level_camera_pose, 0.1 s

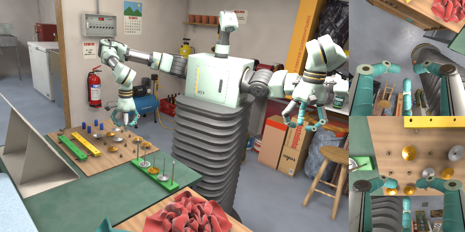R -187 480 1042, 0 100 0, -23 0 97, 42, tips 0 -29 133, 25 15 133, -25 14 133. L 423 291 727, 0 100 0, -99 0 -11, 31, tips 0 23 132, 20 -12 133, -20 -12 133. Base. Camera 1410, 3 36 93, 100 -8 0
R453620510500600500477500597042t500500500i500500500m500500500 L606573432500600500401500489031t500500500i500500500m500500500 B500500500

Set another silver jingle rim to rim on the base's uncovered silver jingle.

R445629521500600500478500597042
